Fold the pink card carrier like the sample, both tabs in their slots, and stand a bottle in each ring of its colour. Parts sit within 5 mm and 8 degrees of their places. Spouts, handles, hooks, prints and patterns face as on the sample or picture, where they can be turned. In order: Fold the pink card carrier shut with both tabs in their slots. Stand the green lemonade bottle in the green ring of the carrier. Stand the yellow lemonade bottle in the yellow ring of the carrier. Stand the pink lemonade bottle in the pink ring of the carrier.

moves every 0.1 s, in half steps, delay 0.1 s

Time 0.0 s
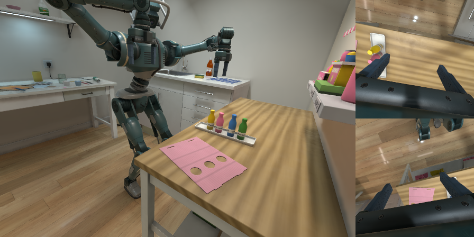C522 R463512433500600500562500579110e388455426 L563525486500600501562500579110e561478560

hold
B501499499
B504496498
B507491496
B511486493
B514482491
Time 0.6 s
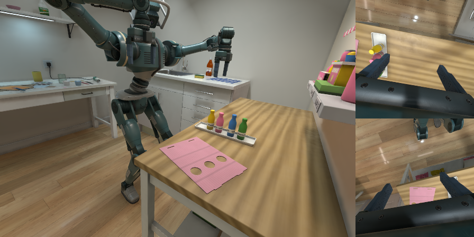C522 R462512430500600500563500578110e387455422 L563525482500600501562500578110e561478554

B517478489
B520475488
B522472486
B524469485
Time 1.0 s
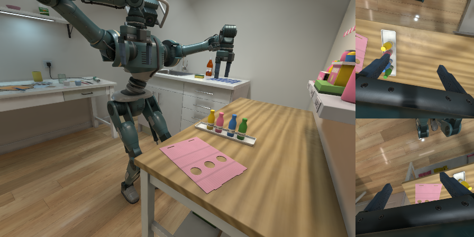C522 R459512418500600500565500576110e384455413 L561525468500600501565500576110e562478542

B526467483
B528465482
B529463482
B529462482
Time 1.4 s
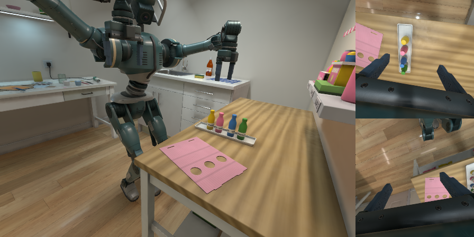C522 R452512396500600500569500572110e376455394 L557525440500600501569500572110e561478510

B529462482
B529463481
B529464482
B528465483
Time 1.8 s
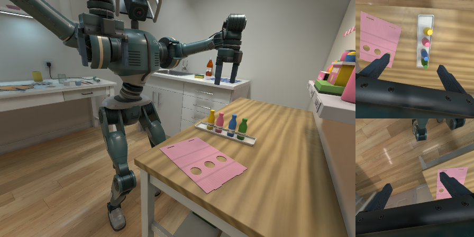C522 R445512377500600500573500569110e369455381 L552525415500600501572500569110e560478489

B526467484
B524469484
B522472486
B520475488
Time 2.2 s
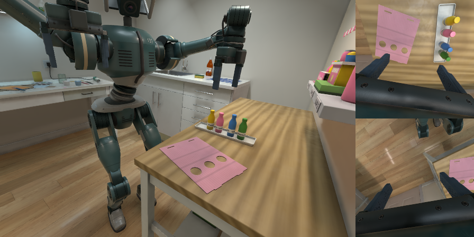C522 R437512358500600501576500565110e361455366 L545525391500600501576499565110e557478464

B517479489
B513483491
B510487493
B507491496
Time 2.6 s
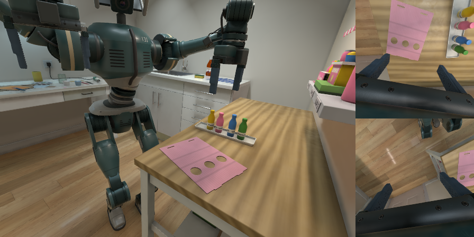C522 R430512345500600501578500562110e355455355 L540525374500600501578499562110e554478446

hold
hold
hold
hold
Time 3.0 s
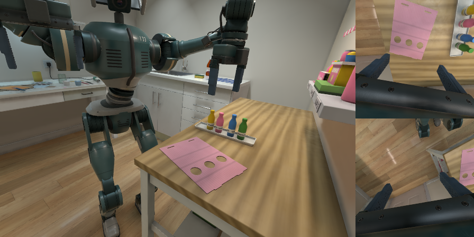C522 R429512344500600501579500562110e354455354 L539525372500600501579499562110e554478444

hold
R495510502502504501464 L501506498500496500500
R488524503504508500500 L501512498500490500500
R479544503507514499500 L502520496500482500500
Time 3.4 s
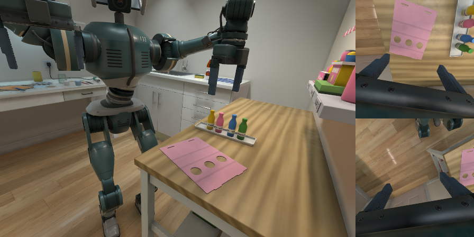C522 R428514344500600501580499560102e353456354 L539526372500600501577500564110e554479444

R469562506510520498500 L502528492502476501500
R459578508512526497500 L504536491502470501500
R455584506512528497500 L504540491501468498500
R464572508512524499500 L503534493501472498500
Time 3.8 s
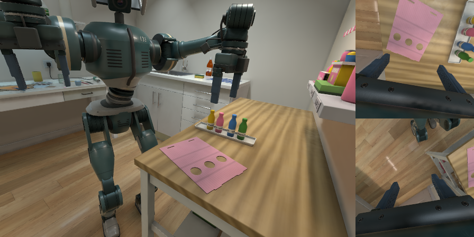C522 R422526345502600508587494548074e346466352 L540532370499600502565499576110e554481443

R471558506509518500500 L501528494500476500500
R473550505507516499500 L502526495500478500500
R480552506509518500500 L503528493500476500500
R492562507512524499500e501654503 L504534491502470501500
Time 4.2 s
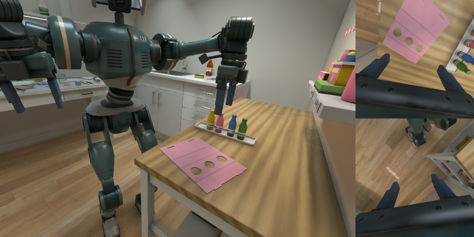C522 R415540346505599515594490533074e338490352 L540539369500600502549498587110e554483441

R508558510512528499500e508596506 L504538491502468501500
R526542510511526501500e514544493 L503534493500472500500
R542526508509520500500e530540478 L502530495500476500500
R560520508510522498500 L503532493500474500500
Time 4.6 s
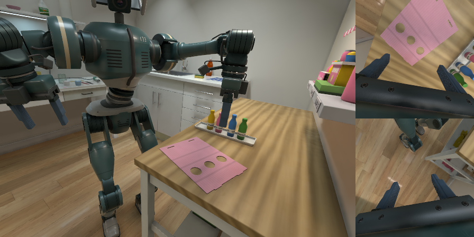C522 R417553349510597523599487512074e341516350 L541547367499600503526497596110e554487439

R583520511512526497500e578584465 L502538490500468500500
R599518514514528498500e589566459 L504542491502466501500
R605516515514530498500e591554465 L505544489502464501500
R605516515514532498500 L505542489501464498500
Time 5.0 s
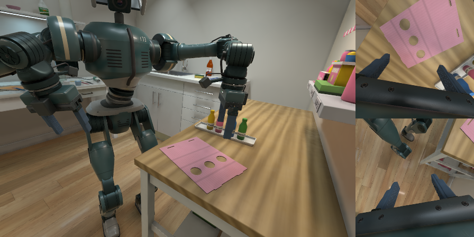C522 R433557351515594529599486493074e354529344 L542554365499600503506497600110e553490437

R605516515514530498500 L502542490501464498500
R606516513515530496500 L504542491500464500500
R606518513515532496500 L504544491500464500500
R604518512515532496500 L505544489502464501500
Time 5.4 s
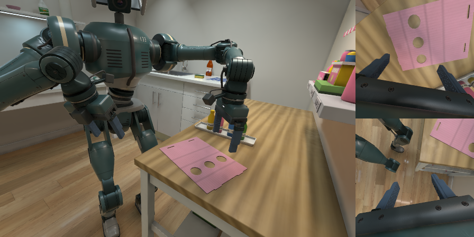C522 R460561355525590535593488466074e380542340 L543565363498600504474496597110e552496434

R604516512515530496500 L503544488502464501500
R604518512515530496500 L502540490500466500500
R601520511514532498500 L503536493500470500500
R592524511514534498500 L502528495500476500500
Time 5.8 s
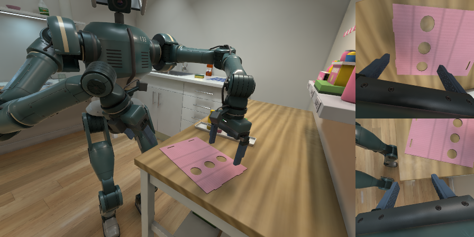C522 R483565358534586538583491445074e397547342 L544574361497600504450495586110e550501431

R582532509515534496500e546530530 L500518496500484500500e493502490
R569536507513532495500e533532533 L500510496500492500500
R554536507513528495500 L501504498
R538532504511522496500 L502502501500498500500
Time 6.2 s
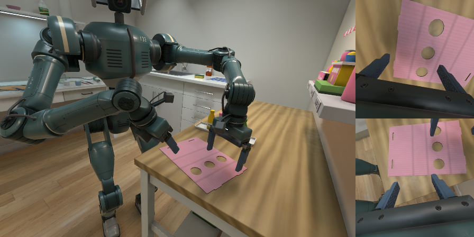C522 R500572361545581538567497426074e406553348 L544578360497600504441495580110e549502429

R523522502507516499500
R514512502504510500500
hold
hold
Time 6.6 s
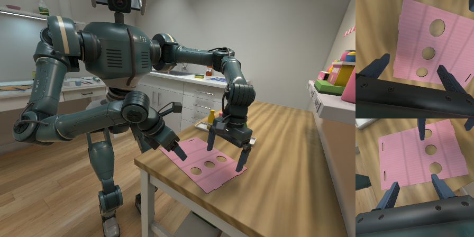C522 R505576362549579537560500420074e407555350 L544578360497600504440495580110e549502429

hold
R507526510492500494500 L501518503
R512550521485500489500 L505538504
R511546518487500490500 L501542503
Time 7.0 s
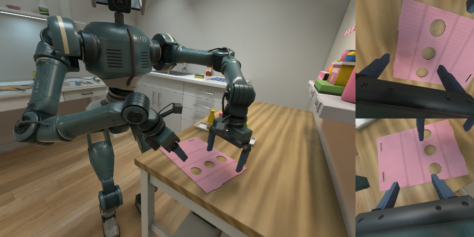C522 R505578362551579535559497420074e406556351 L544580360497600504440495580110e549503429

R507530510491500491500 L496532498
R505522504493502492500 L494524499
R502518501492500494500 L497516501
R500516500493500497500 L498508505
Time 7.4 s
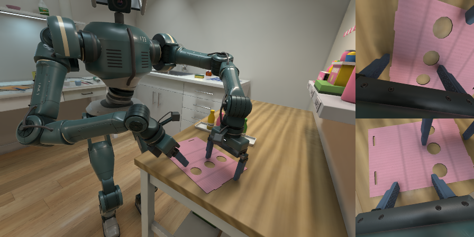C522 R507585365557577528558486420074e403559354 L544587360497600504440495580110e548507429

L497506507
L496504509
L496502509
L496494505
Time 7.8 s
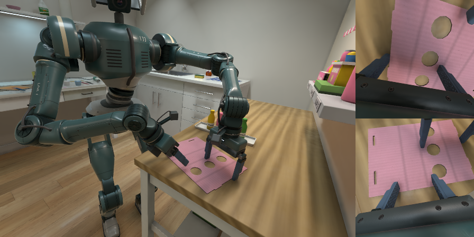C522 R507585365558577527559484421074e403559354 L543588361498600503440496580110e549507430

L497486503
L500488496
L504498491
L506510492
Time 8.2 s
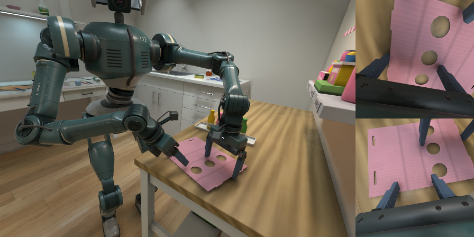C522 R507585365558577527559484421074e403559354 L543586361497600504440495580110e549506429

L504516495
R503522499504502506500 L496512505
R503526499510502511500 L492504512
R503532497514500513500 L492502514
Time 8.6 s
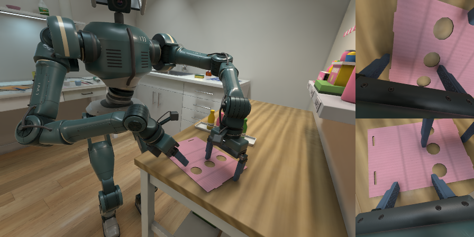C522 R507586365556577530559489420074e404559354 L543588361497600503440496580110e549507430

R504534495514500513500 L494498513
R504532495507502510500 L493488510
L491482509
R502528496 L490478508
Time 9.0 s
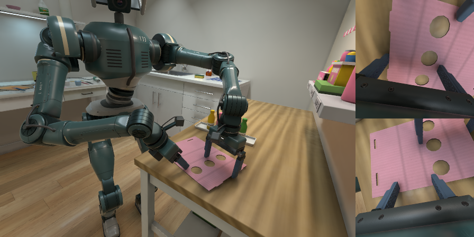C522 R507587365550578538560501420074e407558354 L543586363498600503440496580110e550506431

L489480510
L485482513
L482482516503504503500
L477482520
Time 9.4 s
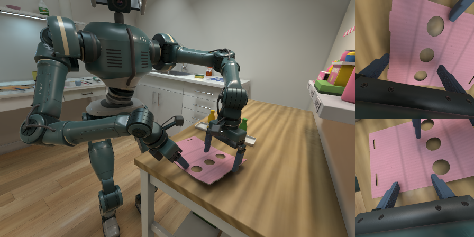C522 R507587365551578538561499420073e407558354 L543581364499600503439497579110e552502434

L473484525
L468490532
L466496535
L468502536
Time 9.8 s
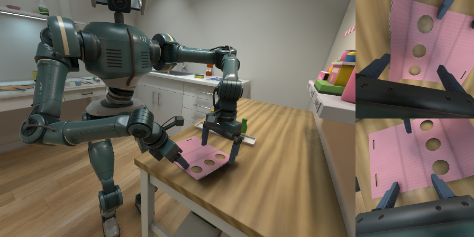C522 R507587365550578538561500420074e407558354 L539577369498600503439497580110e554499438

L472510533
L472520531
L473528530
L480536524
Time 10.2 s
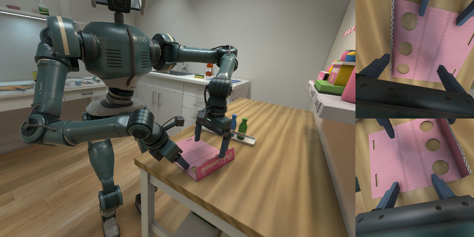C522 R507587365550577539560500420074e407558354 L534578375498600503440497580110e556499441

L485540518
L492538512e498508495
Re498508510 L498530505e496506494
L502518501
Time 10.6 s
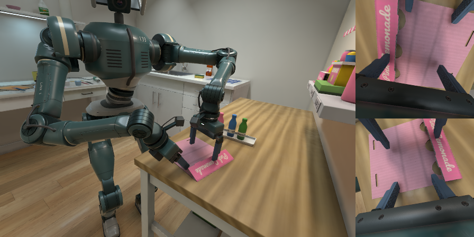C522 R507587365550577539560500420074e408558354 L530585379497600503441496580110e556502442

L503512499
hold
R502524496 L503508499
R500506496 L503508499
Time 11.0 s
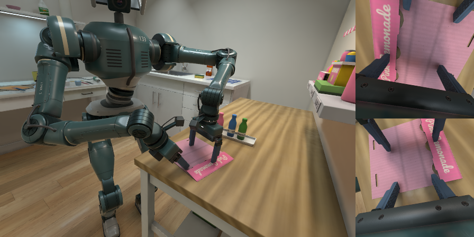C522 R507587365550577538560500420074e408558354 L530586379497600503441496581110e556502442

R497486501
R476480529
R455486561
R444502575e447524524
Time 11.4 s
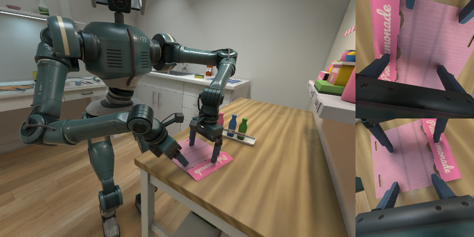C522 R505584368550579537559500419074e406558354 L530586379497600503441496581110e556502442

R444510574504500502500e450524528 L503504499
R465522543505500504500 L503494497
R490530513505500504500 L507480494
R502520501 L513470486
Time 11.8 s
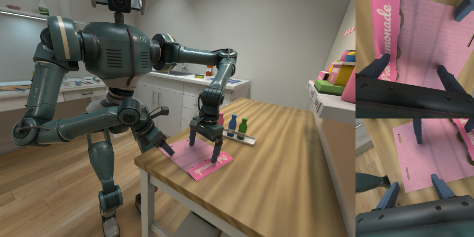C522 R494586381549579537559502419074e396563358 L530585379497600504441495581110e556502442

R502518501 L518466475
L524474467
L526486461
L517504462
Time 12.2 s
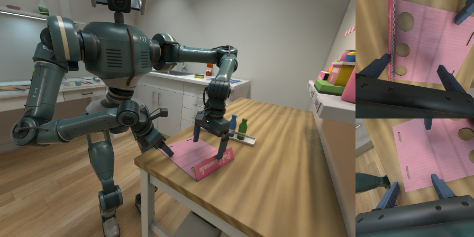C522 R494587382550578537559501419074e395563359 L535578373497600504441495580110e555499438

L500520462
L475532462
L458536461
L470524475
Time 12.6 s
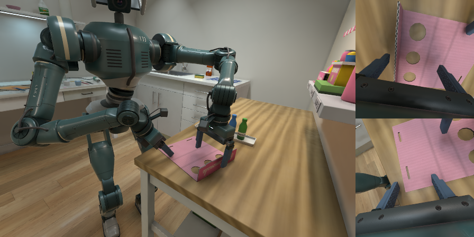C522 R494587382550578537559501419074e395563359 L534582366497600504441494580110e551502432

L491510491
hold
hold
hold
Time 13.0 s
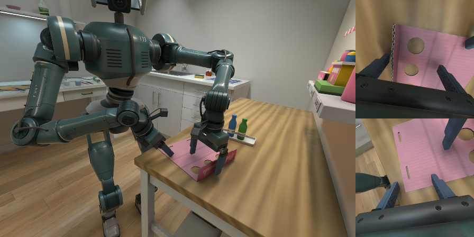C522 R494587382550578537559501419074e395563359 L530585363497600504441495580110e548504429

hold
hold
L503502499
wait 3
R502522501 L494512504500494500500
R502528501 L489522510500488500500
R502530501 L488522512
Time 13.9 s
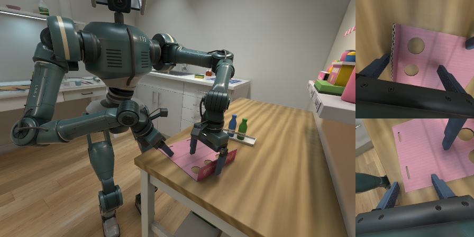C522 R494587382550578537559501419074e395563359 L529585363497600504439495579110e548505429

L491512509502496501500
L494506508
L494504508
L494496508
